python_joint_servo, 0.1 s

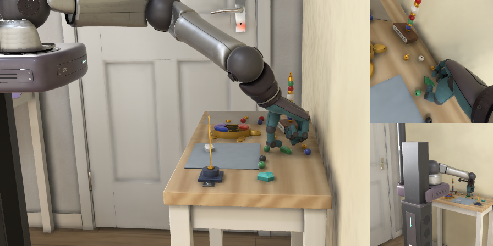R joints -36 96 -74 84 -47 -71 87, 652 28 10, 0 0 -100, 85 53 0, 13, tips 18 27 106, 17 67 108, 7 43 74, -10 40 66, -21 39 59. Torso joints 690. Base. Camera 628 -1135 386, -17 95 -26, 98 17 -4
arm.servo_j([-0.635, 1.671, -1.285, 1.461, -0.817, -1.239, 1.518])
arm.gripper.move(0.013)
arm.move_thumb(0.018, 0.027, 0.106)
arm.move_index(0.017, 0.067, 0.108)
arm.move_middle(0.007, 0.043, 0.074)
arm.move_ring(-0.010, 0.040, 0.066)
arm.move_little(-0.021, 0.039, 0.059)
torso.move(0.690)
base.move(0.000, 0.000, 0.000)

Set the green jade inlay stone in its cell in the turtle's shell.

arm.servo_j([-0.633, 1.689, -1.273, 1.447, -0.802, -1.218, 1.521])
arm.move_middle(0.006, 0.043, 0.074)
